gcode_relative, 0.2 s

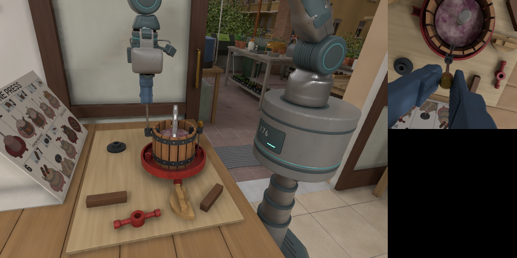R 626 -13 260, 0 1 -100, 13 99 1, 16. Base. Camera 730 584 466, -35 -82 -44, -93 36 7

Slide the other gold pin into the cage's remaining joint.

G91 G1 X0.1 Y-0.1 Z-20.9 A0.0 B0.0 C0.0 S9.4
